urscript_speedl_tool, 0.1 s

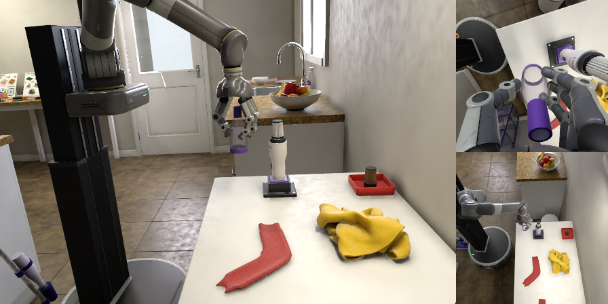R 10 276 1139, 1 100 0, 93 -1 -37, 51, tips 0 -33 175, 30 26 177, 0 41 178, -30 26 177. Camera 496, -2 29 96, 100 7 0

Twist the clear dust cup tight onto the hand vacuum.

speedl(in_tool([0.001, 0.065, -0.209, 0.02, 0.00, -1.16]), a=5)
rq_move(195)
set_thumb([0.000, 0.000, 0.000])
set_index([0.000, 0.000, 0.000])
set_middle([0.000, 0.000, 0.000])
set_ring([0.000, 0.000, 0.000])
